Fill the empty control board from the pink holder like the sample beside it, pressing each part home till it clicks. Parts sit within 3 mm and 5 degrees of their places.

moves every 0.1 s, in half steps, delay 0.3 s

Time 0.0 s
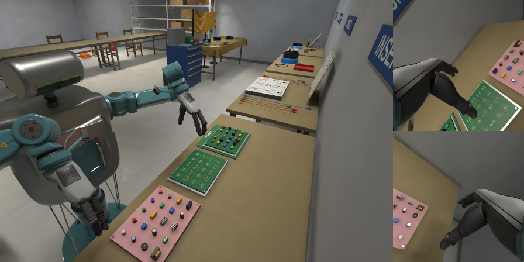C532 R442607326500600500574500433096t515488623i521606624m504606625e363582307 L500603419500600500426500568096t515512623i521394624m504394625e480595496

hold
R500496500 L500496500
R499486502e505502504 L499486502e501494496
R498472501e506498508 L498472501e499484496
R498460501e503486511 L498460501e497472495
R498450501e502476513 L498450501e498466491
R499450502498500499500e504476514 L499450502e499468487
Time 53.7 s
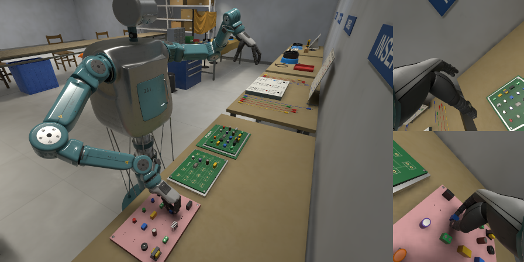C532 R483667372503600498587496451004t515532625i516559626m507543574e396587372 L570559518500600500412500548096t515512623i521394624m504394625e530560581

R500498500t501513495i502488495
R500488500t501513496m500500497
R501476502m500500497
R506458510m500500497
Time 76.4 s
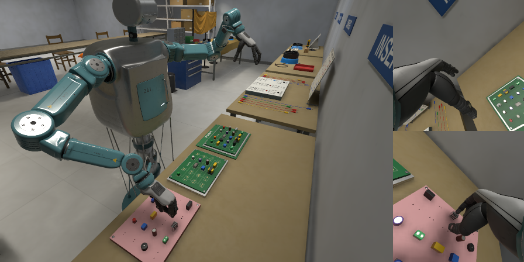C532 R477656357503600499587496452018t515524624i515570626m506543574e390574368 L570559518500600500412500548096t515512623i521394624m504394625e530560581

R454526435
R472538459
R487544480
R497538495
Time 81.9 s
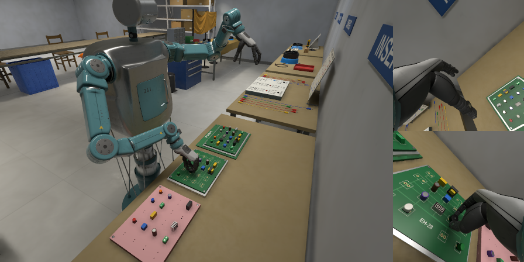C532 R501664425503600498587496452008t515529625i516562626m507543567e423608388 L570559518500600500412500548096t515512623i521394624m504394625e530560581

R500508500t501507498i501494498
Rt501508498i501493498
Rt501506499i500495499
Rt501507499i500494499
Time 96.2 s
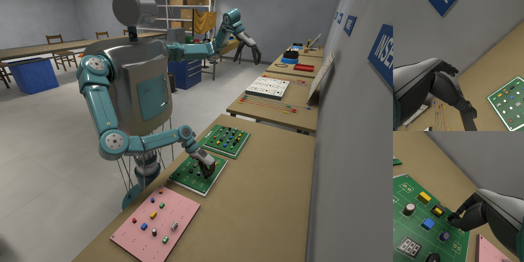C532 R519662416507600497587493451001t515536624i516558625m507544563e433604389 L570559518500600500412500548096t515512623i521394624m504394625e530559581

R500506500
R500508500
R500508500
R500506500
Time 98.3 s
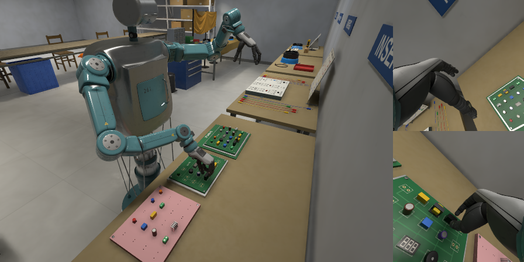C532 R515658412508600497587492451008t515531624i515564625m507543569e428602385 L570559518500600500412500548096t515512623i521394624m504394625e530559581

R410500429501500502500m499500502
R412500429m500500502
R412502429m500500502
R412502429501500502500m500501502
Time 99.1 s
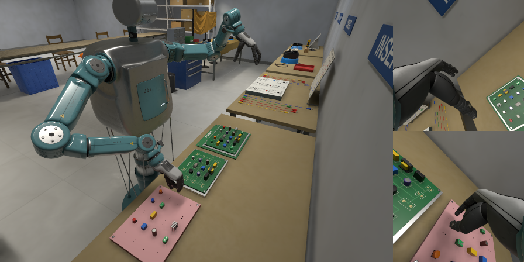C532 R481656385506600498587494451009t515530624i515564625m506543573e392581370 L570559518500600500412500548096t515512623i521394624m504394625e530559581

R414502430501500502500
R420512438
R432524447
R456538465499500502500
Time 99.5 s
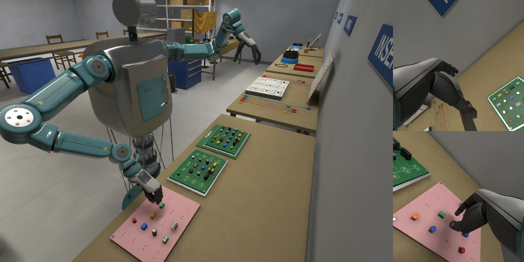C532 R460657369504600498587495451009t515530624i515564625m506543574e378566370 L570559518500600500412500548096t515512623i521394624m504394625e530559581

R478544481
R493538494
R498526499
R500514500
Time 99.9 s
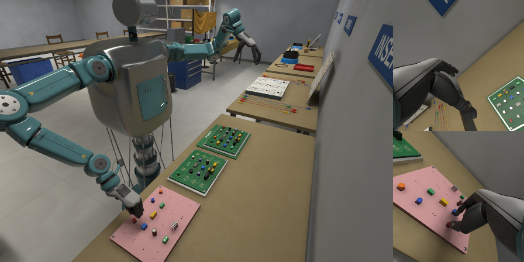C532 R450663361503600498587496451009t515530624i515564625m506543574e376564371 L570559518500600500412500548096t515512623i521394624m504394625e530559581

hold
hold
hold
R502500501t500505500i500495500
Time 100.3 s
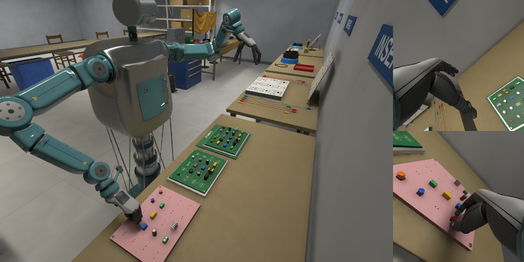C532 R449667361503600498587496451009t515530624i515564625m506543574e377567371 L570559518500600500412500548096t515512623i521394624m504394625e530559581

R502502501
Ri500495500
Rt501504500i501494500
Rt501499500i501494500
Rt501503499i501496499
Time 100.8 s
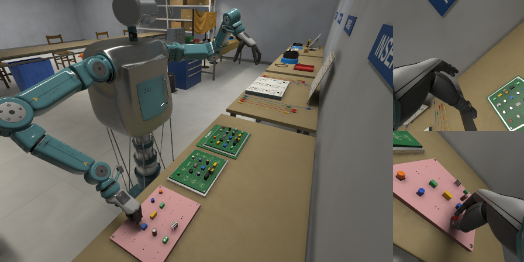C532 R450667361503600498587496451003t515534624i516560626m506544574e377567371 L570559518500600500412500548096t515512623i521394624m504394625e530559581

Rt501509497i501493497m500500498
R499498502t501515495i502490495m500500497
R499488502i502489495m500500497
R501474502t501514496i502488496m500500497
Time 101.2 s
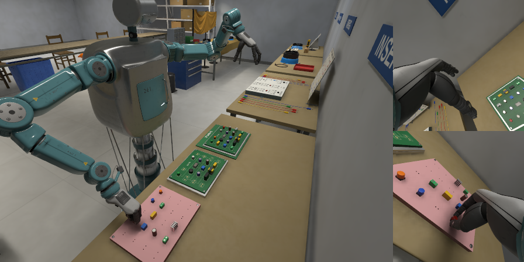C532 R450667361503600498587496451002t515534624i516557625m506544573e377567371 L570559518500600500412500548096t515512623i521394624m504394625e530559581

R507456510m500500497
R515444527m500500497
R530452554
R545468577i502487495m500500497
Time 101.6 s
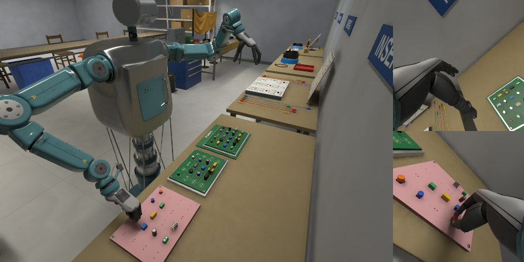C532 R450662362503600498587496451000t515535624i516558625m506544570e376564371 L570559518500600500412500548096t515512623i521394624m504394625e530559581

R555486593
R556496595e541560495
R556500595m500500497
R557498593500502500500
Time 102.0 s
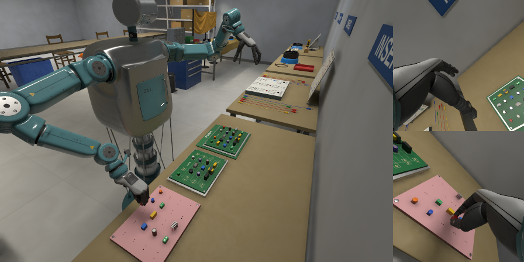C532 R460655379503600498587496451001t515535624i516557625m506544566e378566370 L570559518500600500412500548096t515512623i521394624m504394625e530559581

R554500594
R554500594m500501498
R554500594
R556500595e582576534
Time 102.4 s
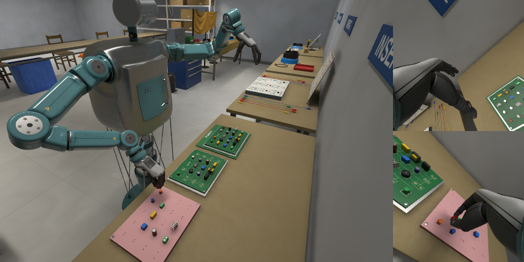C532 R470655396503600498587496450001t515535624i517557625m506544564e389582371 L570559518500600500412500548096t515512623i521394624m504394625e530560580

R556500595e588572542
R556500595e588568550
R555502593e585562560
R554500594500502500500e585554566
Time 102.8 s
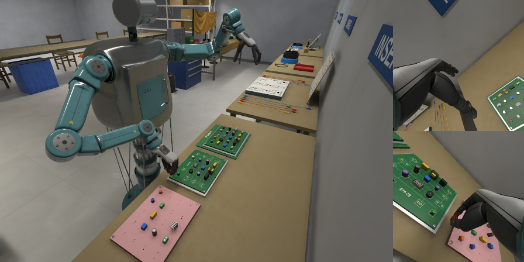C532 R482655416503600498587496450001t515535624i517557625m506545563e406598378 L570559518500600500412500548096t515512623i521394624m504394625e530559581

R554500594e584546572
R556500595e581538575
R554500594501500498500e575530580
R553502592e571522580
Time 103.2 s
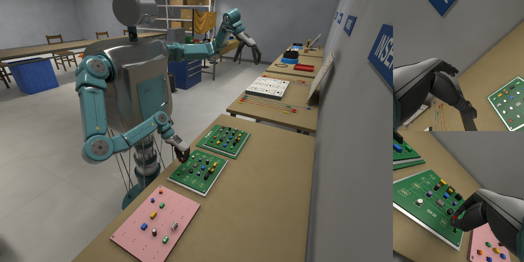C532 R493655435503600498586496449001t515535624i517557625m506545562e424610391 L570559518500600500412500548096t515512623i521394624m504394625e530559581

R549508583
R542516570
R526528547
R513538527
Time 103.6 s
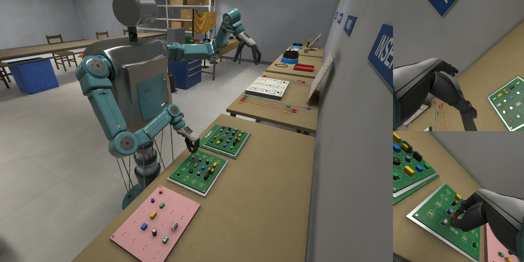C532 R504655454503600498586496449001t515535624i517557625m506545562e439615408 L570559518500600500412500548096t515512623i521394624m504394625e530560581

R504536509
R501526502
hold
R500504500t502513496i501488496
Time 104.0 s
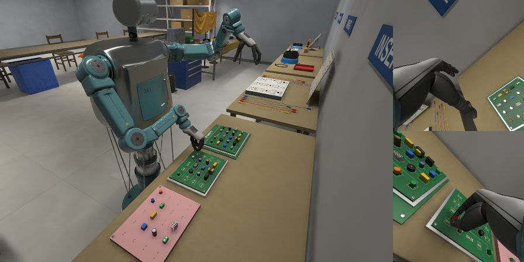C532 R508662461503600498586496449001t515535624i517557625m506545562e441617415 L570559518500600500412500548096t515512623i521394624m504394625e530560581

hold
hold
R498502499
R499502498499498498500
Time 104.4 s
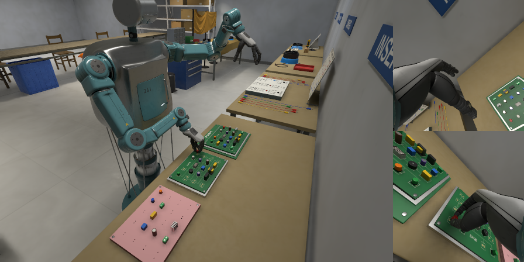C532 R508664461504600498586496449001t515535624i516558626m506545562e441617415 L570559518500600500412500548096t515512623i521394624m504394625e530560581

R499502498
R500502500
R500506500
R500510500
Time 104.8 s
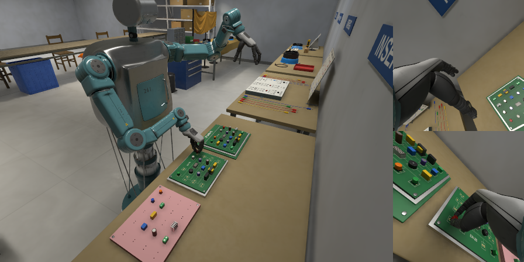C532 R508664461505600498587495450001t515535624i516558626m506545562e440617415 L570559518500600500412500548096t515512623i521394624m504394625e530560581

R498514499
R496516499e499498498
R494516498
R494518498
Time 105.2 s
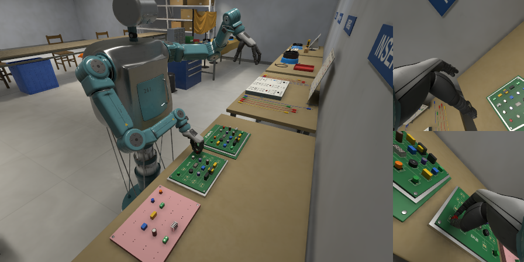C532 R508666461505600498587494450001t515535624i516558626m506545562e440618415 L570559518500600500412500548096t515512623i521394624m504394625e530560581

R498510499
R500502500
R500500500
R500500500
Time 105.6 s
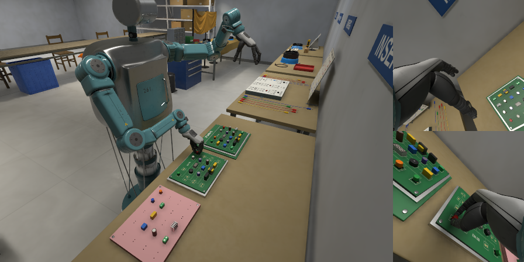C532 R508666461505600498587494450001t515536624i516558626m506545562e440617415 L570559518500600500412500548096t515512623i521394624m504394625e530559581

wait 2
R500500500t501506498i501493498
Rt500501500i500500501
Rt500499500i500501500
Rt500499500i500501500
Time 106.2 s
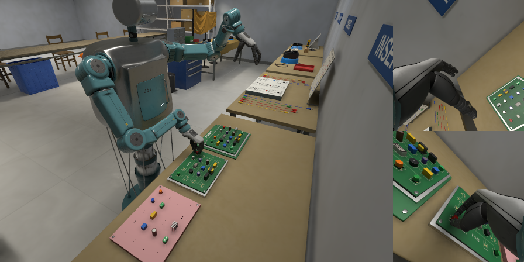C532 R508666461505600498587495450001t515535624i516558626m506545562e440617415 L570559518500600500412500548096t515512623i521394624m504394625e530559581

Rt500498500i500502499
Rt500497500i499503500
R500498500t500494500i499507499m500499504
R500496500t500496500i499505500
R500486500m500499508
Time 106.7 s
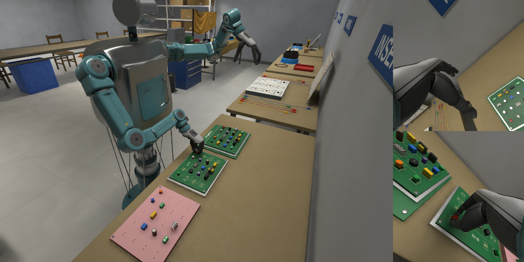C532 R508666461505600498587495450005t515532624i516561626m506545562e440617415 L570559518500600500412500548096t515512623i521394624m504394625e530559581

R499476496m500500505
R493462479
R487456459m500500502
R478466431m500500502e475482435
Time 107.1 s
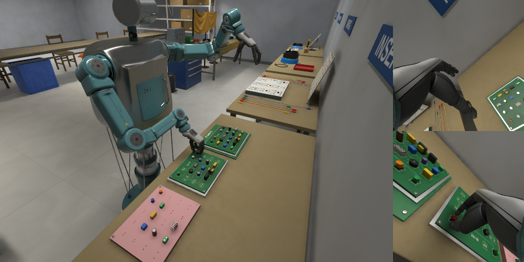C532 R508663461505600498587495450011t515529624i515566626m507543569e440617414 L570559518500600500412500548096t515512623i521394624m504394625e530559581

R470484408m500500502e457476417
R465496396m500500502
R466498395m500500502
R465500396m500500502
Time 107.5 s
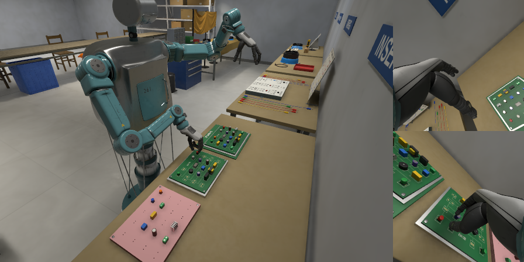C532 R505657450505600498587494450011t515528624i515566626m507543571e435614402 L570559518500600500412500548096t515512623i521394624m504394625e530560581

R465500396499498502500e433456429
R465502396e434448433
R467500397e432446439
R465500396e431444449
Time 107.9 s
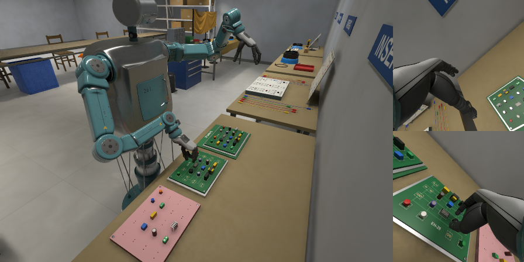C532 R496656426505600498587495451011t515528624i515566626m507543574e421606386 L570559518500600500412500548096t515512623i521394624m504394625e530560581

R465500396e433442456
R465500396e436440463
R465500396
R465500396
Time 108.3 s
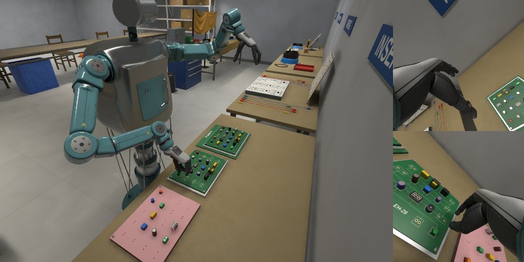C532 R489656404504600498587495451011t515528624i515566626m507543574e406595375 L570559518500600500412500548096t515512623i521394624m504394625e530560581

R466500395
R468500395502500501500
R465500396
R465500396
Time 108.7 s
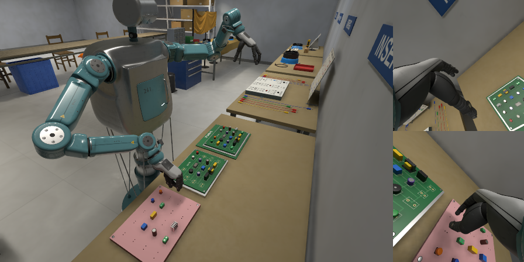C532 R483656385504600498587495451011t515528624i515566626m507543574e394583370 L570559518500600500412500548096t515512623i521394624m504394625e530560581

R466500399
R470506408499500502500
R474514422
R483528449
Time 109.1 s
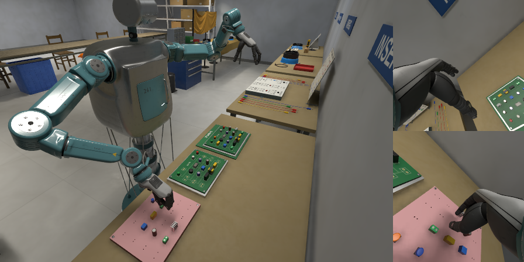C532 R475656361504600499587496451011t515528624i515566626m507543574e387574369 L570559518500600500412500548096t515512623i521394624m504394625e530560581

R491538474
R496538493
R499526498
R500514500
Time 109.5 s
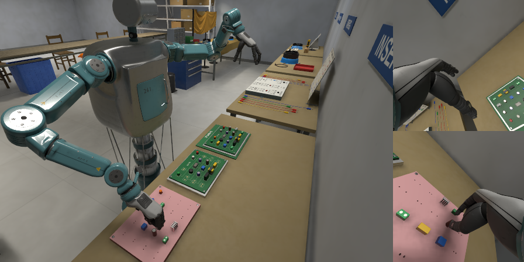C532 R471660350503600499587497451011t515528624i515566626m507543574e387574369 L570559518500600500412500548096t515512623i521394624m504394625e530560581

hold
hold
hold
R500502500t500505500i501493500
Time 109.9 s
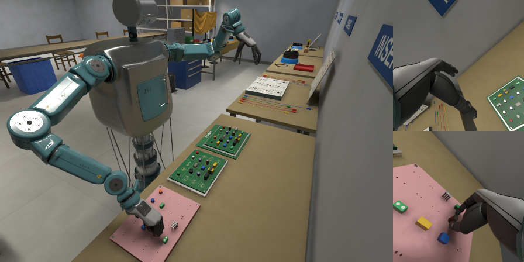C532 R470665349503600499587497451011t515528624i515566626m507543574e389576369 L570559518500600500412500548096t515512623i521394624m504394625e530560581

hold
Rt500505500i501492500
Rt500505500i501493500
Rt500504499i501494498
Rt501510497i502490496m500500497
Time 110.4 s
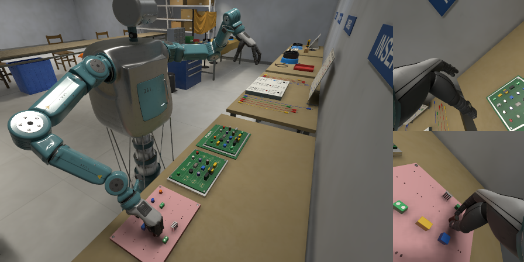C532 R470665349503600498587497451005t515532625i515561626m507543574e389577369 L570559518500600500412500548096t515512623i521394624m504394625e530560581

Rt501514495i502486494
R502500501i502487495m500500497
R502488501t501515495i502486495m500500497
R501474502m500500497
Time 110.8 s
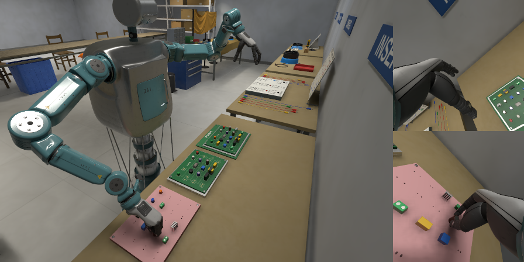C532 R470665349503600498587497451004t515532625i516559626m507544572e389577369 L570559518500600500412500548096t515512623i521394624m504394625e530560581

R505454512t502514496m500500497
R512444530
R525452557m500500497e501486496
R537468583e513504498
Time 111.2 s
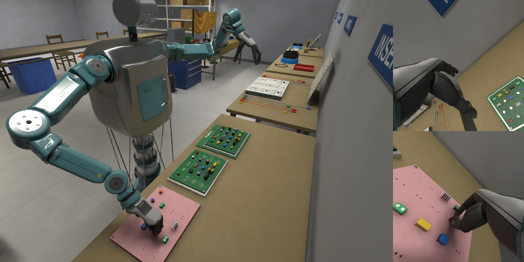C532 R471660350503600498587496451003t515533624i516558626m507544568e387574369 L570559518500600500412500548096t515512623i521394624m504394625e530560581

R543484598e527524499
R544494600m500500497e537536502
R544500600
R546500602
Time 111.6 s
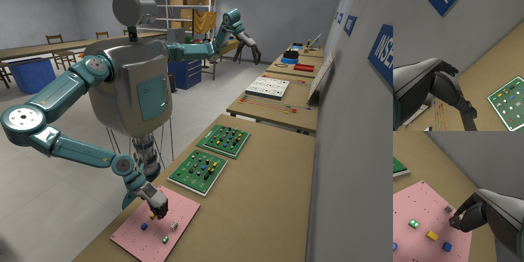C532 R476653363503600498587496451003t515533624i516558626m507544566e389574368 L570559518500600500412500548096t515512623i521394624m504394625e530560581

R546502602m500501499
R544500600500502500500
R544500600
R544500602e572552531
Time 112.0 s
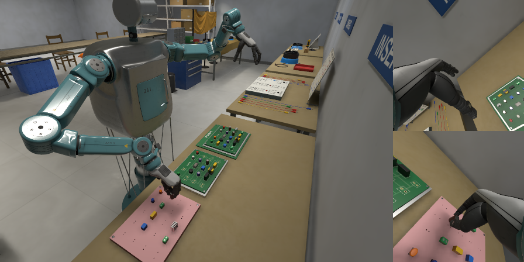C532 R487653386503600498587496451003t515533624i516558626m507544563e400585370 L570559518500600500412500548096t515512623i521394624m504394625e530560581

R544502602e577550536
R544500600e577548545
R544502600e576548553
R544500600e577542559
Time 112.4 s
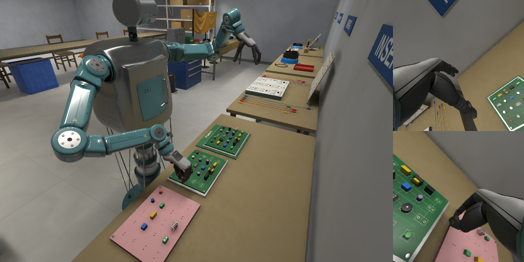C532 R495653405503600498587496450004t515533624i516558626m507545563e414596377 L570559518500600500412500548096t515512623i521394624m504394625e530559581

R544500600e577538566
R544498600e575532571
R544500600499500498500e572526575
R542502599e567520577
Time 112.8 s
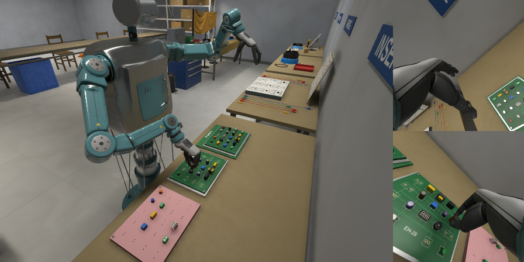C532 R504653426503600498587497450004t515533624i516558626m507545563e431605389 L570559518500600500412500548096t515512623i521394624m504394625e530559581

R539508590e556516574
R532516576e541512568
R521530550e522510548
R511538526
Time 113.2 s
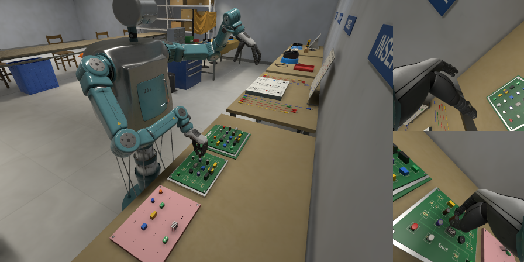C532 R513653446504600497587495450004t515533624i516558626m507545563e445610405 L570559518500600500412500548096t515512623i521394624m504394625e530560580

R504536509
R501524502
R500512500
hold
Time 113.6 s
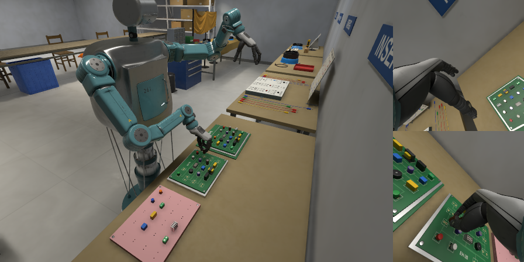C532 R518660455504600497586496450004t515533624i516558626m507545563e447612412 L570559518500600500412500548096t515512623i521394624m504394625e530560581

hold
hold
R500502500499502502500
R500504500499502504500
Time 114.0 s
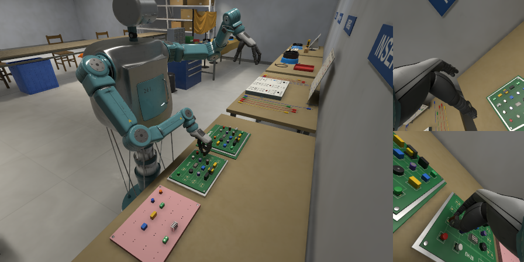C532 R518662456504600497587495450004t515533624i516558626m507545563e447612412 L570559518500600500412500548096t515512623i521394624m504394625e530559581

R500508500
R500510500
R498514499
R496516499
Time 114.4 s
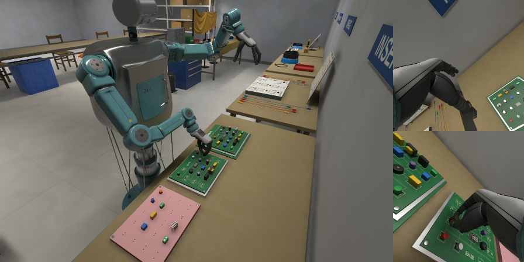C532 R518663456502600497586497449004t515533624i516558626m507545563e447612413 L570559518500600500412500548096t515512623i521394624m504394625e530559581

R494518498
R494520498
R499510498
R500500500
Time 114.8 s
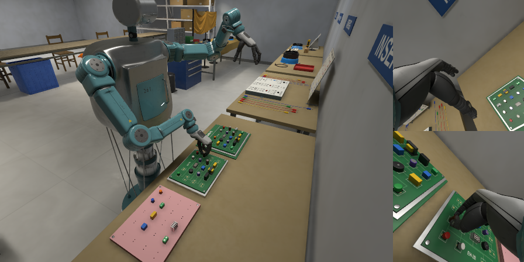C532 R517664456503600497586496449003t515533624i516558626m507545563e447613414 L570559518500600500412500548096t515512623i521394624m504394625e530559581

R500500500
hold
hold
R498500499t501507498i501493498
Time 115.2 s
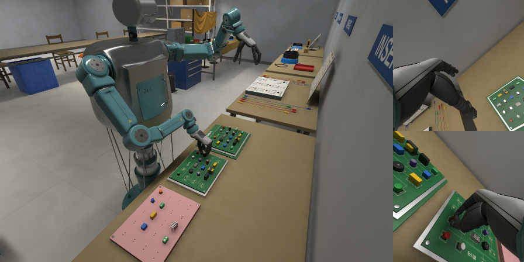C532 R517664456502600497586496449004t515533624i516558626m507545563e447613414 L570559518500600500412500548096t515512623i521394624m504394625e530560581

Rt500499500i500499500
Ri500501500
Rt500498500i500501500
Rt500498500i500502500
R500500500t500497500i500502500
Rt500497500i499505499m500498503
R500496500m500497505
R500484500t500499500m499499507
